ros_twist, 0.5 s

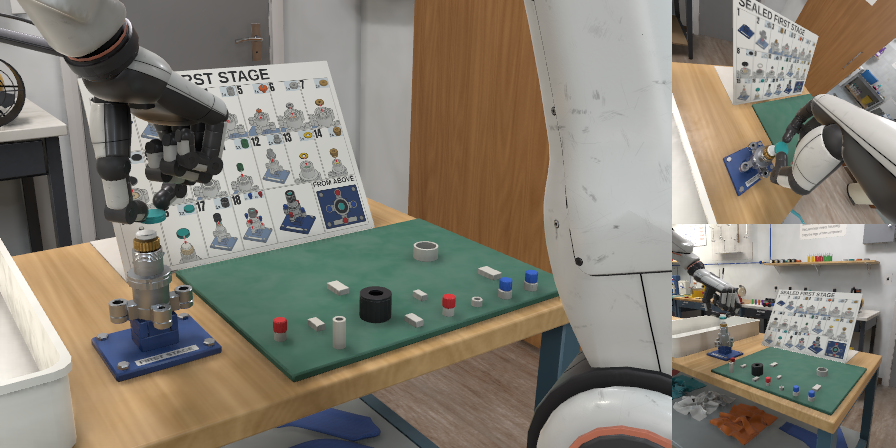R 614 42 160, 2 -1 -100, 49 -87 2, 10, tips 25 43 155, 25 86 157, 9 63 92, -14 60 82, -31 58 74. Base. Camera -97 340 406, 75 -57 -32, -61 -80 0

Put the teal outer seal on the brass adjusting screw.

twist: {linear: {x: -0.001, y: 0.004, z: -0.001}, angular: {x: 0.00, y: 0.00, z: 0.00}}
gripper: {position: 0.000}
thumb: {thumb_x: 0.000, thumb_y: 0.000, thumb_z: 0.000}
index: {index_x: 0.000, index_y: 0.000, index_z: 0.000}
middle: {middle_x: 0.000, middle_y: 0.000, middle_z: 0.000}
ring: {ring_x: 0.000, ring_y: 0.000, ring_z: 0.000}
little: {little_x: 0.000, little_y: 0.000, little_z: 0.000}
cmd_vel: {linear: {x: 0.000, y: 0.000}, angular: {z: 0.000}}
